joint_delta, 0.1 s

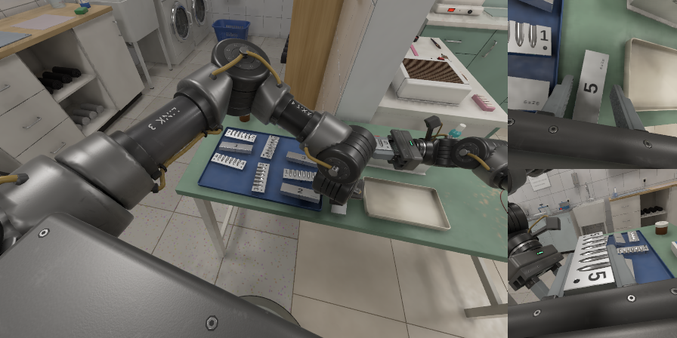R joints 74 28 -85 54 -34 76 -136, 615 -101 163, -26 97 0, 97 26 0, 40. L joints 94 -6 -109 101 -66 -35 20, 525 -79 55, 55 -22 -81, 1 -96 27, 52. Torso joints 675. Camera 121 29 566, 58 24 -78, 38 -93 0

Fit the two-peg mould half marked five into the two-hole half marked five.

R500501502502500499500490 L475490486468521484480500
